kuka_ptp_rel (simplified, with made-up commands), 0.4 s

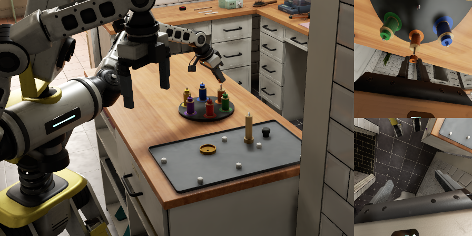R joints 152 -6 -131 51 -18 105 -137, 404 4 432, 0 0 -100, 0 100 0, 110. L joints 49 124 -95 62 137 -39 -11, 57 837 117, 22 45 -86, -90 44 0, 19. Torso joints 390. Base. Camera 1071 -747 848, -56 71 -43, 80 60 -5

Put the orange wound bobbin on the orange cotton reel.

L: PTP_REL {A1 1.41, A2 -0.91, A3 -1.99, A4 0.01, A5 -0.13, A6 1.44, A7 -0.10}
L: GRIP(14.3)
